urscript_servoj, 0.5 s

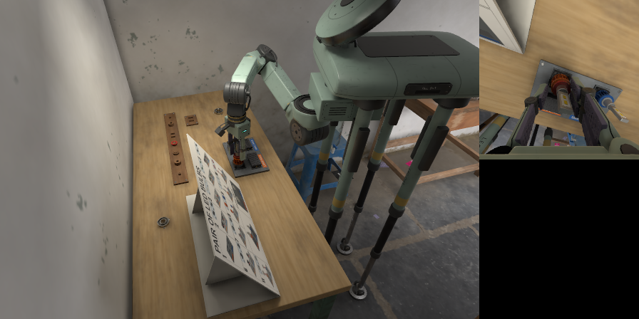R joints 66 111 -60 138 -54 93 42, 489 57 956, 0 0 -100, 58 -81 0, 40. Torso joints 600. Base. Camera 456 909 1657, 3 -76 -65, -100 -1 -3
servoj([1.1518, 1.9413, -1.0525, 2.4024, -0.9437, 1.6150, 0.7402])
rq_move(170)
set_torso([0.600])
set_base([0.000, 0.000, 0.0000])

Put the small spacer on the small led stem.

servoj([1.1531, 1.9540, -1.0192, 2.3773, -0.9130, 1.6379, 0.7329])
